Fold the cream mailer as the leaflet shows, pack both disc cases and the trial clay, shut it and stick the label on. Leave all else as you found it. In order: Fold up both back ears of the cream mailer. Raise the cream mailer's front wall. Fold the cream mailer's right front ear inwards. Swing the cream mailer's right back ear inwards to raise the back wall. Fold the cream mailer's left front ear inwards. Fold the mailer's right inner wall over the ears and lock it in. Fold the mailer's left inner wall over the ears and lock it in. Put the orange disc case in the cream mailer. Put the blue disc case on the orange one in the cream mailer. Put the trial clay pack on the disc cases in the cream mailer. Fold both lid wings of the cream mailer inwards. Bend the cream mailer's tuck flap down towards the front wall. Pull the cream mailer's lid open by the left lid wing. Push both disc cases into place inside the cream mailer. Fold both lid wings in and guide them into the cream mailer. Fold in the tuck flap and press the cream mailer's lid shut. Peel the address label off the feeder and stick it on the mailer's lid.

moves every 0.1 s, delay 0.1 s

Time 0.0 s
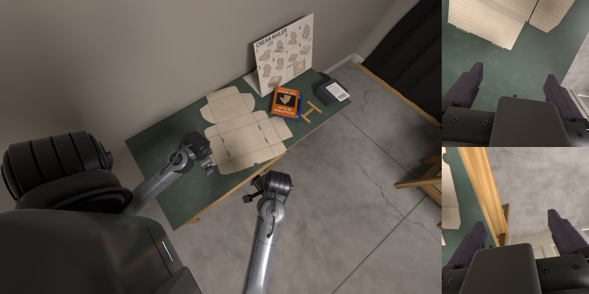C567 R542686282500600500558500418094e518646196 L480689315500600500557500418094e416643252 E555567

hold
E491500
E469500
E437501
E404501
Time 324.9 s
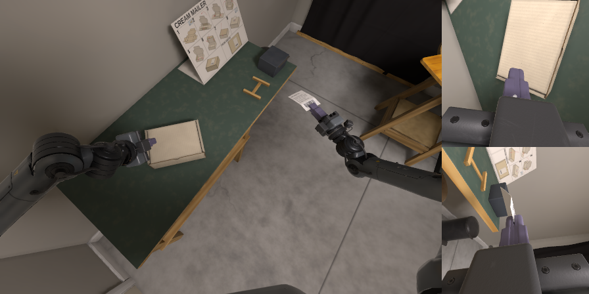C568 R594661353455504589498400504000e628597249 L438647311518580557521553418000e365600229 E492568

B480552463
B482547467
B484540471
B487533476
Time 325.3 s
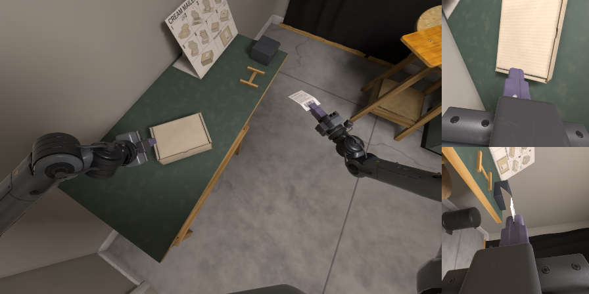C569 R594657359453504588499400504000e631593256 L439643313516580558523554419000e369596229 E492568

B490526481
B493518487
B496510493
hold
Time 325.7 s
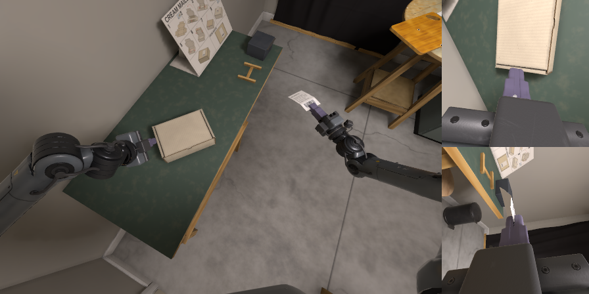C568 R592658360452504588499400503000e631594258 L437644312516580558524554419000e368597228 E492568

hold
hold
hold
hold
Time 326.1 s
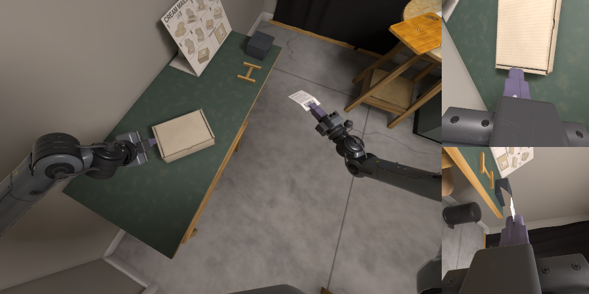C568 R592657360452504588498400503000e630594257 L437644312516580558524554419000e368597228 E492568

R498500500
R489502501
R471505503500499500500
R450508503500498500500
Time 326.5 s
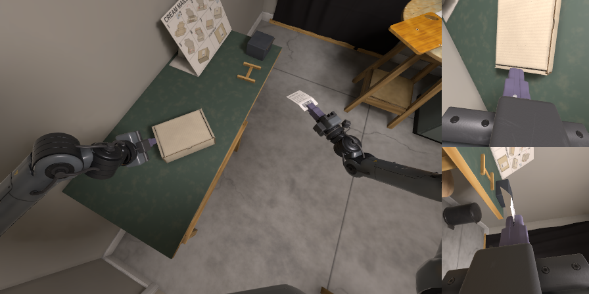C568 R586658361451504587498400503000e629595259 L438644312516580558524554419000e368597228 E492568

R431509502e484516511
R418509498500499500500e479521512
R408509493e474526513
R404505488500501500500e469530512
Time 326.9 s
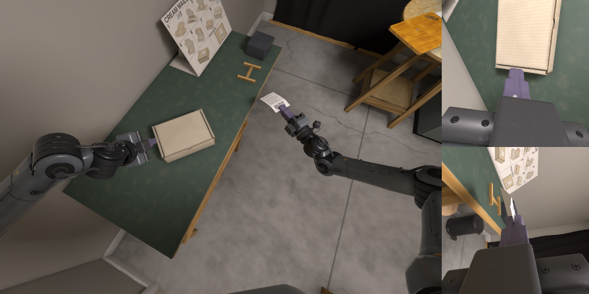C568 R557662361450503586498400503000e623601263 L437644313516580558524554419000e368597228 E492568

R404501482e464534508
R408497478500502500500e461536504
R414493475500503500500e457537500
R421489474500503500500e456536496
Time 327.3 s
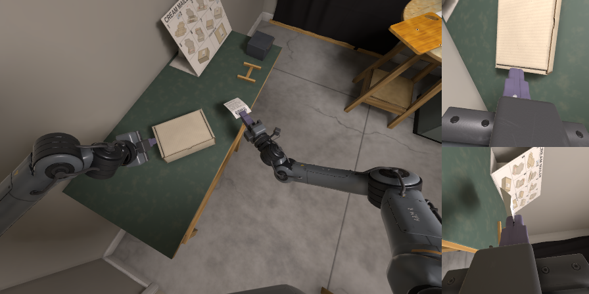C568 R515662353452503588498400503000e607616267 L437644313516580558524554419000e368597228 E492568

R430485474500503500500e455534492
R439484475500503500500e456531488
R447483476500503500500e457526486
R454482478500503500500e460522486
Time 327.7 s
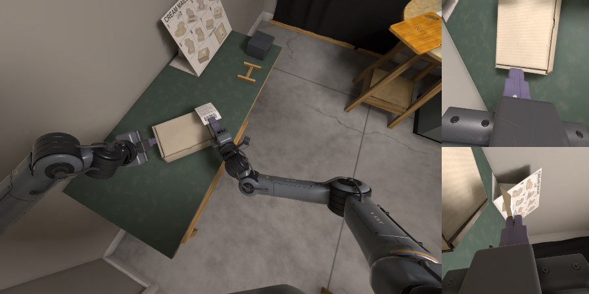C568 R482654340457504590499400503000e583633262 L437644313516580558524554419000e368597228 E492568

R462482481500502500500e465517486
R470484485e471513487
R477487488501501500500e476510489
R484490491e482507492
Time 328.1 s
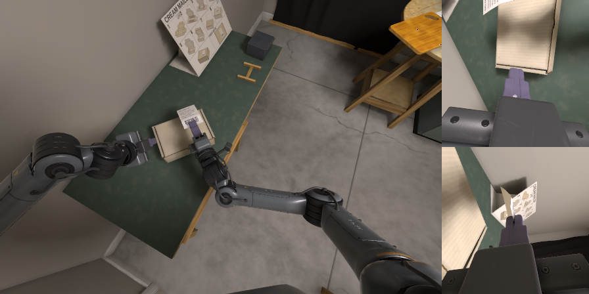C568 R474645336459504591499400503000e577635260 L442641315515580558524554419000e373593230 E492568

R491494494
R496498498500500500500
hold
R500500500
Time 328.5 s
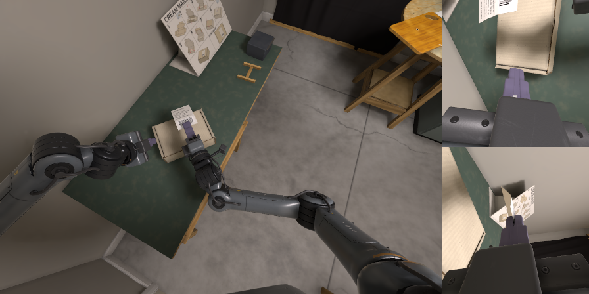C568 R466646332460503592499400503000e567640255 L437644313516580558524554419000e368597228 E492568

hold
hold
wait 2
L503496504501500499500
L509490510502501498500e501498507
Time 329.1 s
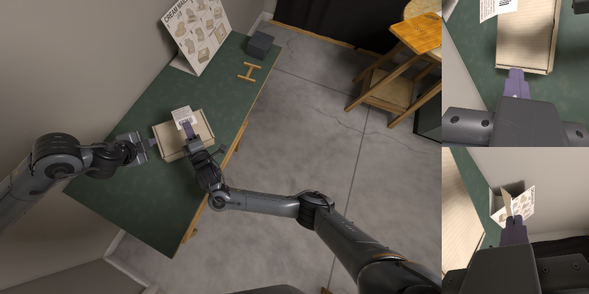C568 R466646332460503592499400503000e567640255 L438643313516580558525554419000e368597228 E492568

L516483516504502496500e504495512
L522475522506502494500e505493516
L528467526507503493500e507490521
L533459530509504492500e509487524
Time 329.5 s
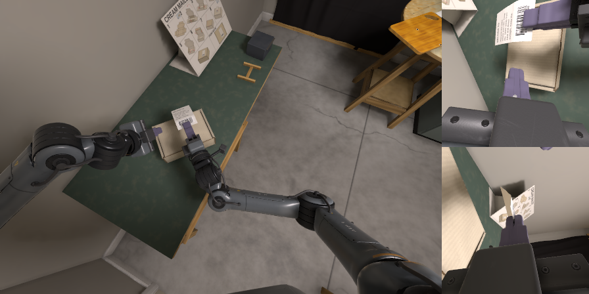C568 R466646332460503592499400503000e567640255 L447632322524573564526558423000e371594236 E492568

L539451531510505492500e511483528
L542445530511506491500e513477529
L544439528512507491500e512474527
L545435524512508492500e514471527
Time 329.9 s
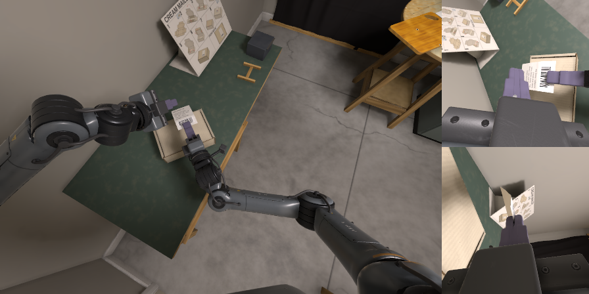C568 R466646332460503592499400503000e567640255 L463612334537560571528566430000e374587245 E492568

L546434520512508493500e515468526
L546434515512509494500e515465523
L543436510512509495500e515464519
L539440505511508496500e515465516
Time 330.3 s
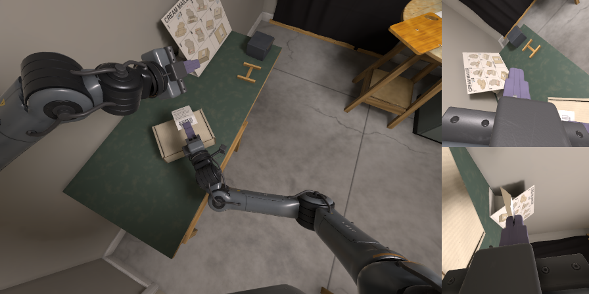C568 R466646332460503592499400503000e567640255 L483583343552542575526575439000e381573257 E492568

L536447501510507496500e514468512
L531454499509506497500e512472508
L525463497507506498500e511476506
L519472497505505499500e509481504
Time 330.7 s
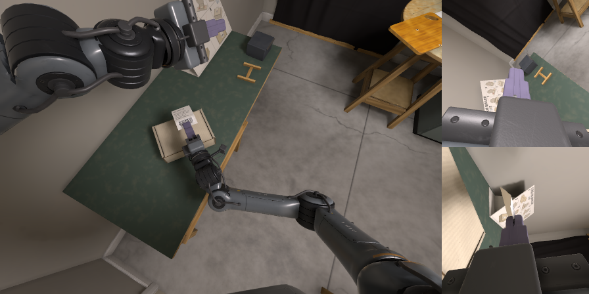C568 R466646332460503592499400503000e567640255 L498561343561529574524582448000e388558262 E492568

L513481497504503499500e505489502
L507491498e502496501
L502497499501500500500e501497500
Le500500500
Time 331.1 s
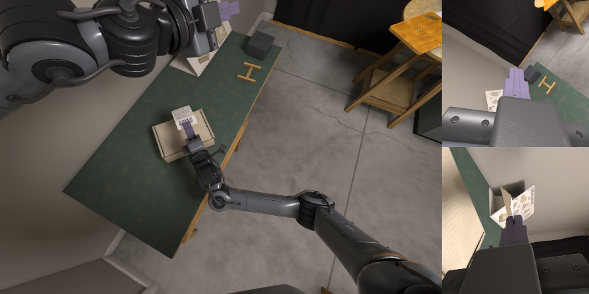C568 R466646332460503592499400503000e567640255 L503554342564525573523584451000e391553264 E492568

hold
hold
L500502501
L500511505497500501500
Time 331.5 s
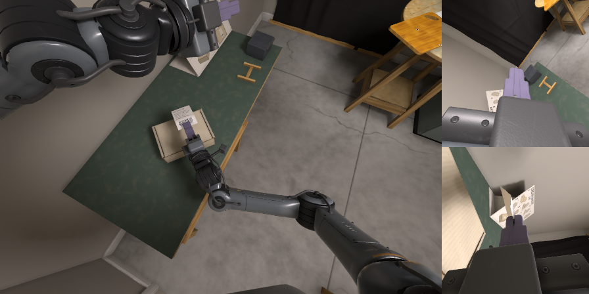C568 R466646332460503592499400503000e567640255 L503554342564525573523584451000e391553264 E492568

L499531511491499504500e509498506
L498554517485497508500e514496509
L494576521479495511500e519497512
L485593521474493513500e525498515
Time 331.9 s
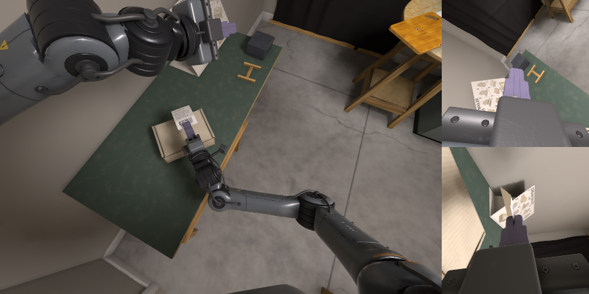C568 R471642334460503591499400503000e572637257 L507573351557547568517574435000e401549270 E492568

L473601517471490516500e528498515
L461600511471487518500e534498517
L450591505472484519500e535496515
L442576500475481519500e534497513
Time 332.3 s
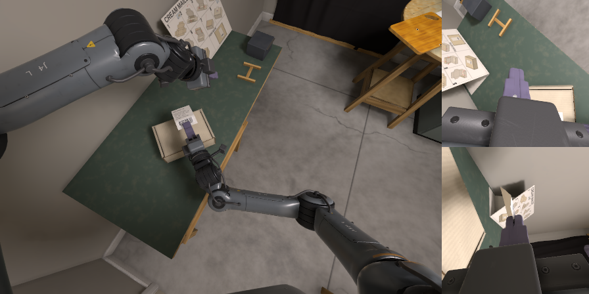C568 R466646332460503592499400503000e567640255 L489615354534580550516547413000e406552273 E492568

L441556497479480518500e532499511
L446539495483481516500e529498508
L455523495488484514500e524500506
L467512496493488510500e517499504
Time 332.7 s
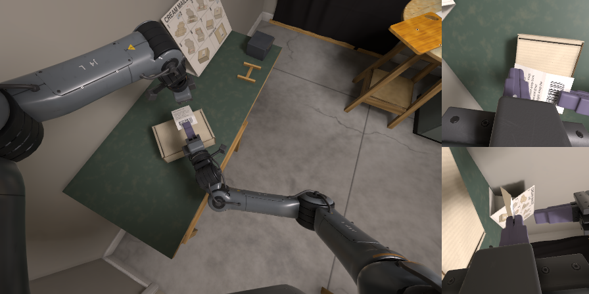C568 R466646332460503592499400503000e567640255 L464638353500596528533526409000e420551277 E492568

L482505498496493506500
L494501499
L499500500
hold
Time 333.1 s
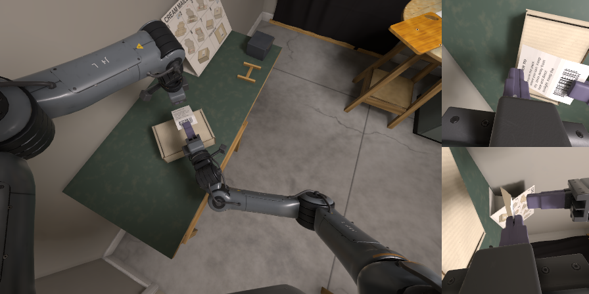C568 R466646332460503592499400503000e567640255 L457640352490597522539524411000e425551279 E492568

hold
R501514500 L501515500
R501529500 L500530500
R501535499 L500535499
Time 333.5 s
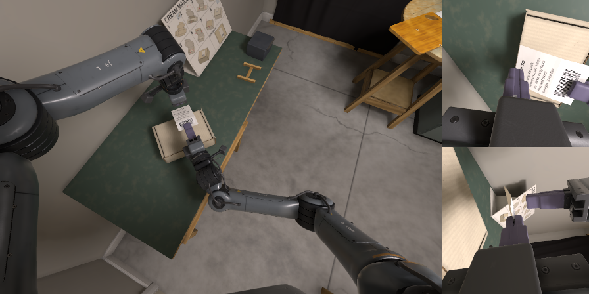C568 R466652332460503592498400503000e566641253 L457647352490597522539524411000e425555279 E492568

R500532500 L501531500
R500519500 L500519501
R500507500499500500500
hold
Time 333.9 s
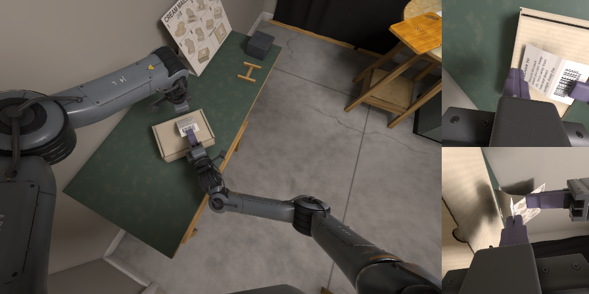C568 R471658334460504591499400503000e569639253 L462652354490597522539524411000e431557282 E492568

R500499501
hold
hold
L500500500
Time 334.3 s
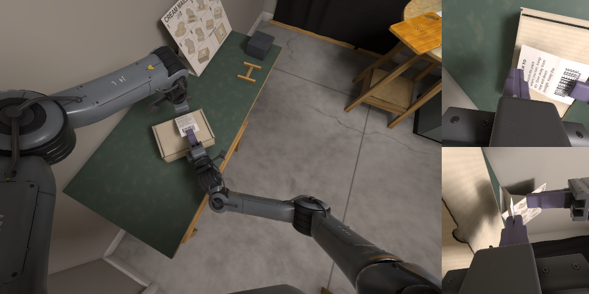C568 R466661332460504591499400504000e564642251 L457655352490597522539524411000e426560280 E492568

R501499500
hold
hold
hold
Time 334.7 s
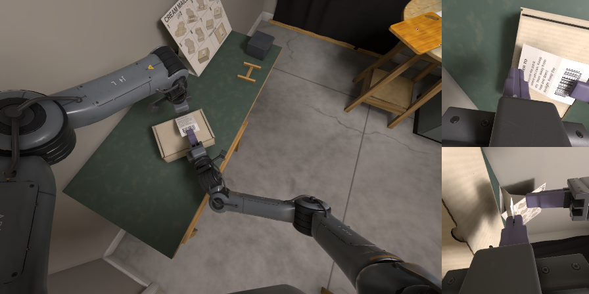C568 R466660332460504591499400504000e565642251 L457655352490597522539524411000e426560280 E492568

R498506500 L498500498500499500500
R497511500 L497501496
R496513500 L498507497
R496514500 L500515499
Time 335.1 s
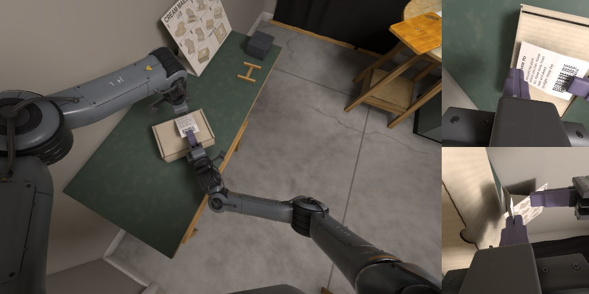C568 R465664332460504591499400504000e563643251 L456656351490597522539524411000e425560280 E492568

R498512500 L501522499
R499509500 L501526498
R500505500 L501526499e506513501
L500523499
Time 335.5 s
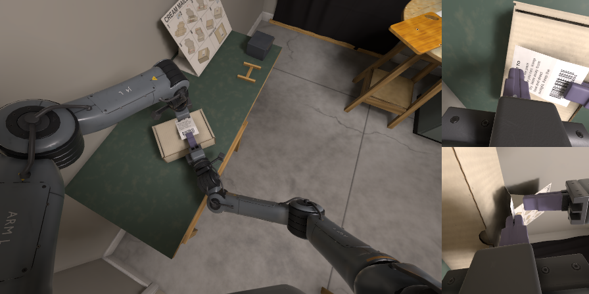C568 R464668332460504591499400503000e561643249 L456666351490597522539524411000e426566280 E492568

L500518500
L500514500
L500510500
R500500500501500500513 L500507500
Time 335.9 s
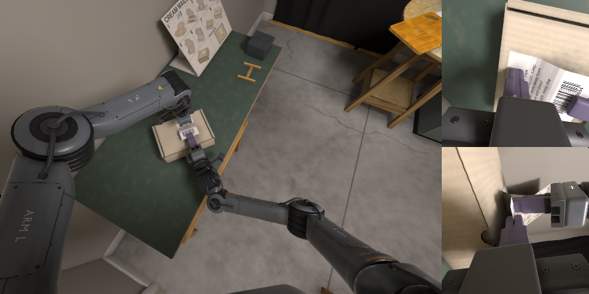C568 R464669332460504591499400504000e560643249 L456673351490597522539524411000e428571280 E492568

hold
hold
hold
R500500499
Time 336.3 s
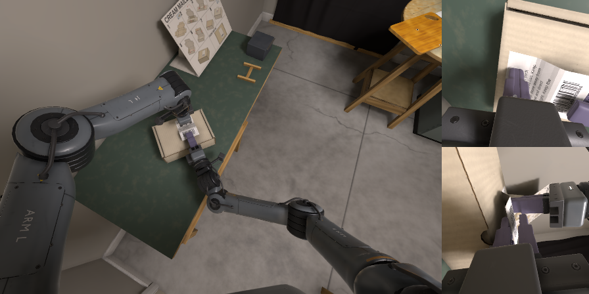C568 R464669332460503592499400503013e560643249 L456673351490597522539524411000e428571280 E492568

R502500495
R504500490
R506500486
R508500484
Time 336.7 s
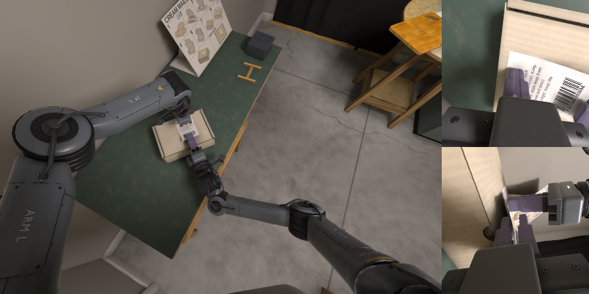C568 R465669329460503591499400503013e561644248 L456673351490597522539524411000e428571280 E492568

R508499484
R507499484e509502497
R506500486
R506499489 L500505499
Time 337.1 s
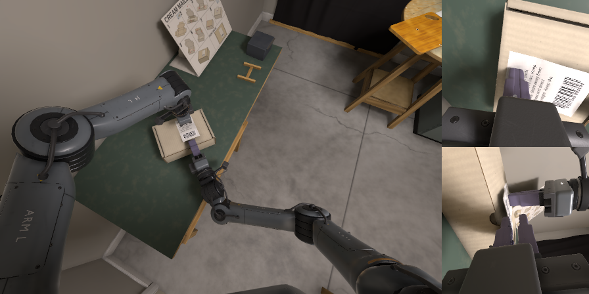C568 R469668322460503592499400503013e567645245 L456673351490597522539524411000e428571280 E492568

R506496487 L501501498
R507492484 L502496495499500499529
R509489480 L506494486495500498500
R509487478 L509494479492500497500
